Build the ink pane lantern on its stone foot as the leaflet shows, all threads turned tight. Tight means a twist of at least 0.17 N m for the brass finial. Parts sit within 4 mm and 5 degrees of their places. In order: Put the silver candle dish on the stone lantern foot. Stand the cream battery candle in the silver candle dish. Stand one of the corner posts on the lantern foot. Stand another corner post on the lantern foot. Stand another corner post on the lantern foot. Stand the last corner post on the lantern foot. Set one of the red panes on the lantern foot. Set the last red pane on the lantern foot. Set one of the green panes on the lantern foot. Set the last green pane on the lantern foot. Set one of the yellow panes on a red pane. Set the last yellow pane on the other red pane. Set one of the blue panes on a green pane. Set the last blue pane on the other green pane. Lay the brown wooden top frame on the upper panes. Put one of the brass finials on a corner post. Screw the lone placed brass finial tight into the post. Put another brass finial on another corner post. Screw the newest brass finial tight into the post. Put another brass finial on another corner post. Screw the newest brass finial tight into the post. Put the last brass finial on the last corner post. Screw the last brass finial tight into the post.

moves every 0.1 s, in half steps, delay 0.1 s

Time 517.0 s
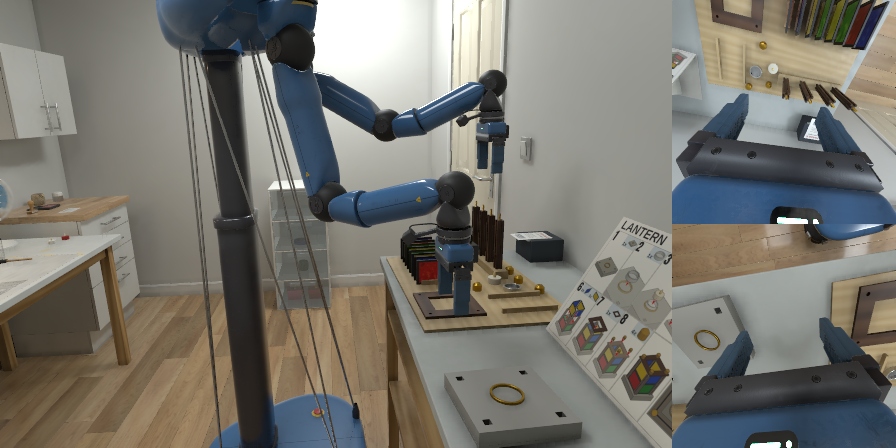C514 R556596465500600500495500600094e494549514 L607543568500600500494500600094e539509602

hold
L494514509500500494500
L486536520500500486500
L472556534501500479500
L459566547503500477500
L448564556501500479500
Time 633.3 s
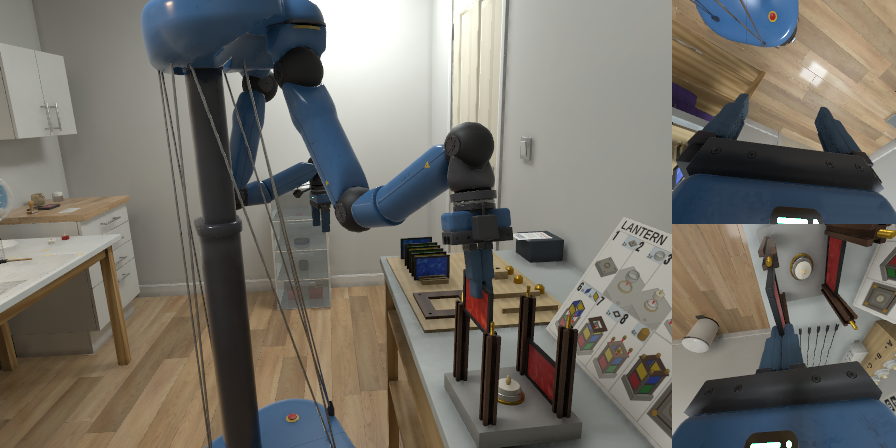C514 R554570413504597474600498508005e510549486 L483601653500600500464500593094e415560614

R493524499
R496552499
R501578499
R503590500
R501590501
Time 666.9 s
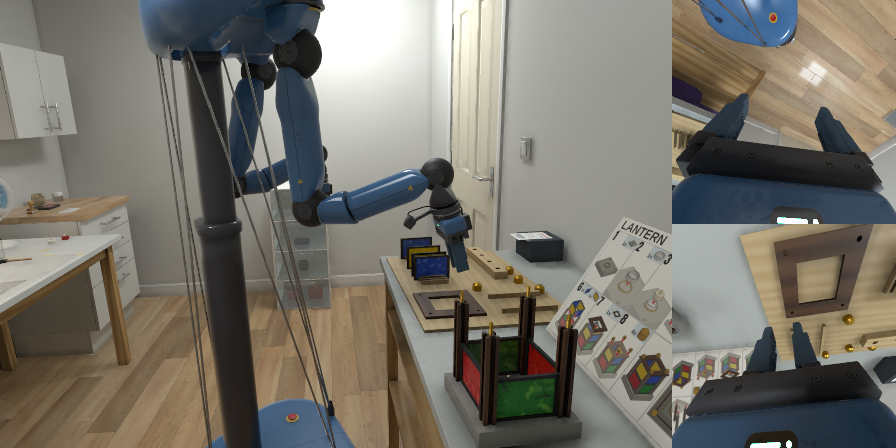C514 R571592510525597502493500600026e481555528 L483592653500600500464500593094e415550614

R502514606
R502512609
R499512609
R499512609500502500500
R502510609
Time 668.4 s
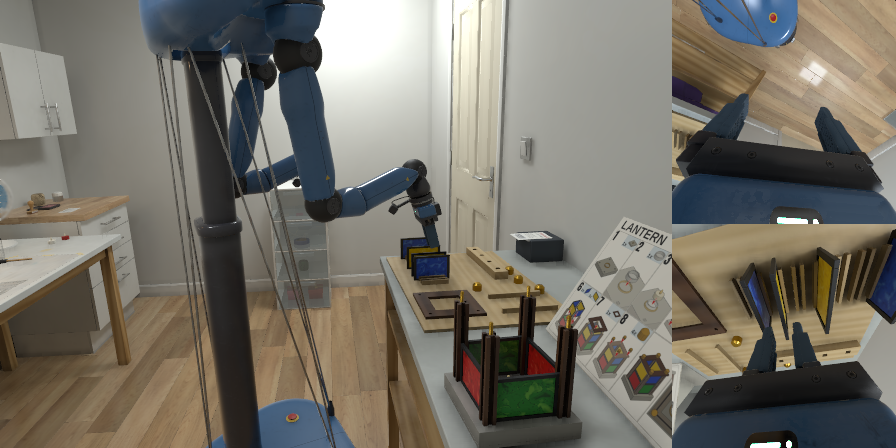C514 R571600580526597501495500600026e490554535 L483592653500600500464500593094e415550614

hold
R500500500
hold
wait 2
R501520499
R501542499
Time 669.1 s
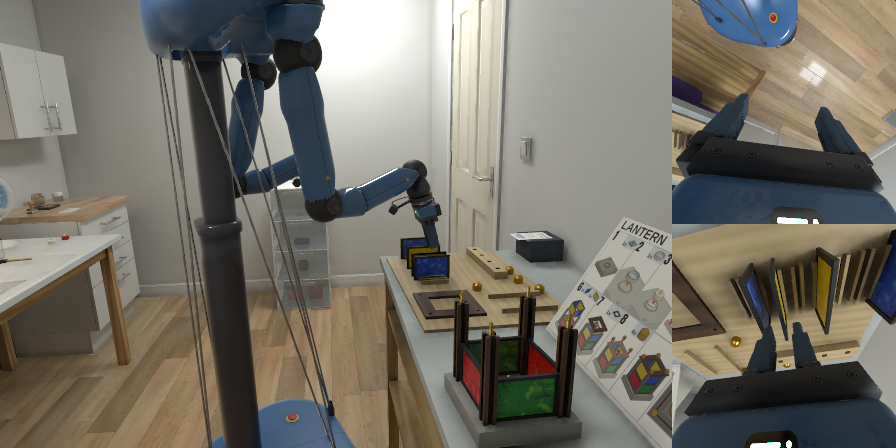C514 R571602580526597501495500600026e490554535 L483592653500600500464500593094e415550614

R501548499
R503542500
R501524499
R500506500
hold
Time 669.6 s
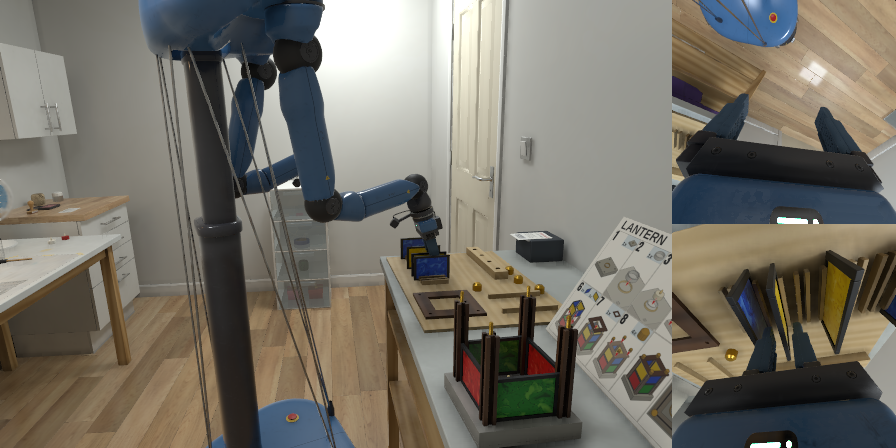C514 R572610580525597501495500600026e490554535 L483592653500600500464500593094e415550614

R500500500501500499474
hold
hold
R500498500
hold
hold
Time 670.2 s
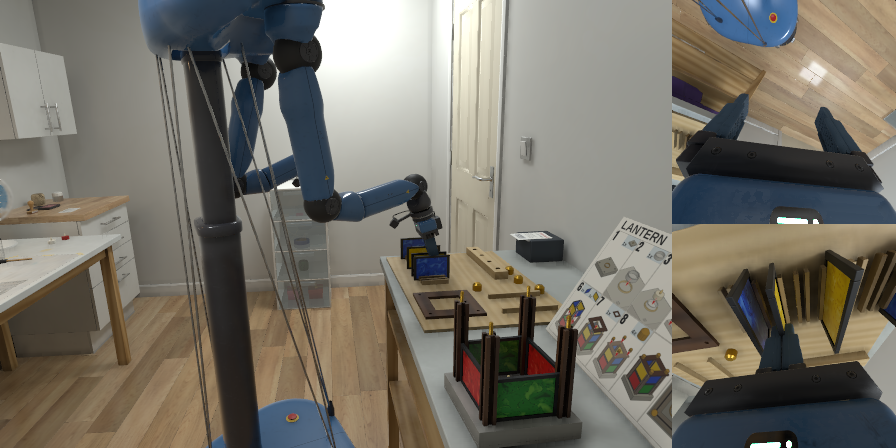C514 R572610580526597502495500600005e490555534 L483592653500600500464500593094e415550614

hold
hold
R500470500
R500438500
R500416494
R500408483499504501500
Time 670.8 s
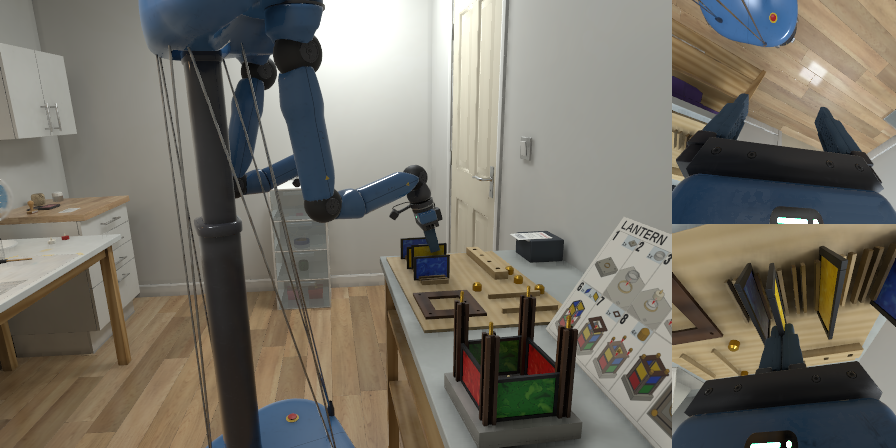C514 R572599579526596502495499600006e490554535 L483592653500600500464500593094e415550614

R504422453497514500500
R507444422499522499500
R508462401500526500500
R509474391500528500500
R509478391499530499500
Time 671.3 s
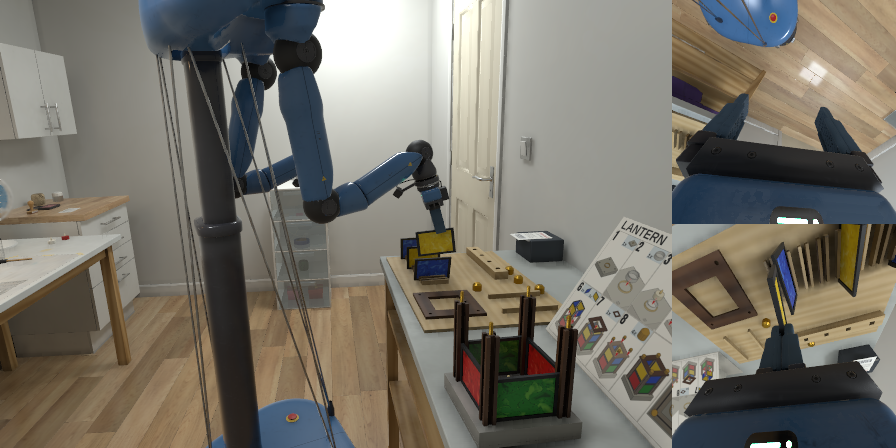C514 R573584558526596497515499599005e488555532 L483592653500600500464500593094e415550614

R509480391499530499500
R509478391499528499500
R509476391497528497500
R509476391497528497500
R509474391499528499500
